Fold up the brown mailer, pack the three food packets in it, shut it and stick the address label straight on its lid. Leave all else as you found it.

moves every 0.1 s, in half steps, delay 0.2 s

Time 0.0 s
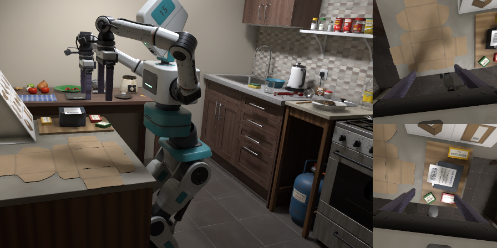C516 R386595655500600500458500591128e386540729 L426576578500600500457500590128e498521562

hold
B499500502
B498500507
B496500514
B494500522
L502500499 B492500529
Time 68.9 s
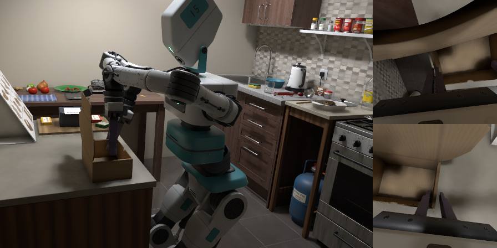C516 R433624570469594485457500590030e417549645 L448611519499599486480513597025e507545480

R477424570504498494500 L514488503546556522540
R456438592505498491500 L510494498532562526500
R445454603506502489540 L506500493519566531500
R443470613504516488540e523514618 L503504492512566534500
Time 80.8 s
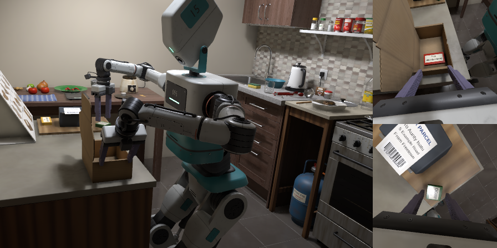C516 R406626660501600500539499592066e450570719 L449618518475581553590499544084e540570466

hold
hold
R499500498500500500497
hold
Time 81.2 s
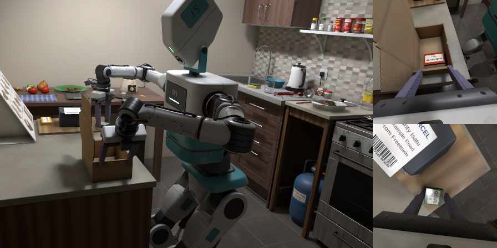C516 R406632660501600500539500592063e451571720 L449618518475581553590499544084e540570466

R499500498500500500497
hold
R500500500500500500497
hold
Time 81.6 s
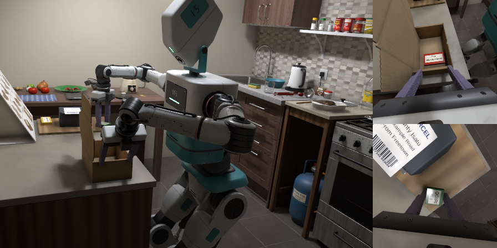C516 R406632660500600500539500592057e451571720 L449618518475581553590499544084e540570466

R500500500500500500497
hold
hold
hold
hold
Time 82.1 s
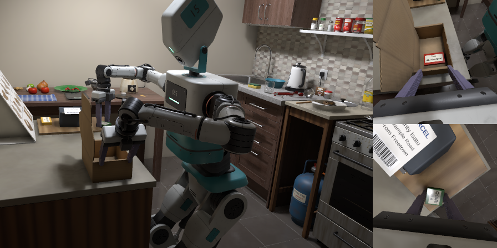C516 R406632660500600500539500592054e451571720 L449618518475581553590499544084e540570466

hold
R498500496
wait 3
R499464498
R498422496
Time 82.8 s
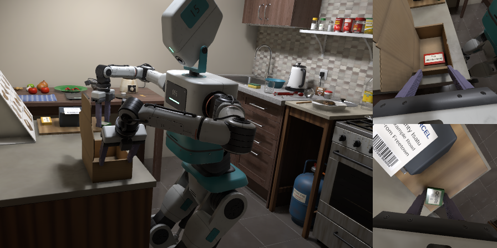C516 R406632660500600500539500592054e451571720 L449618518475581553590499544084e540570466

R499392487502498504500
R501390471502494506500e471464477
R507424428502484504500e451454460
R511468385501476502500e433448437
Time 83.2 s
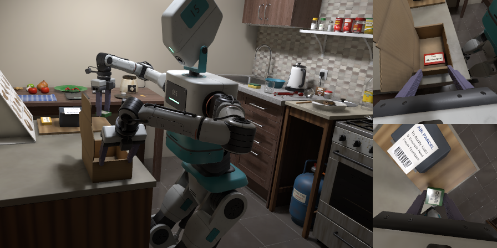C516 R406614658498600500538500592054e448568718 L449618518475581553590499544084e540570466

R512494363501472497500e425446418
R513496360501470497500e429446406
R513496360499470498500e435452395
R515498359497470499500
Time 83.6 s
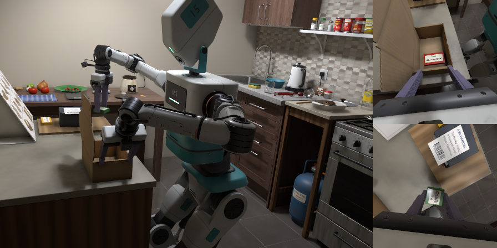C516 R409607634498600501521499598054e435557706 L449618518475581553590499544084e540570466

R518500360497470499500
R523500363499470498500
R535502364499470498500e473478377
R544506367497470499500e484482379
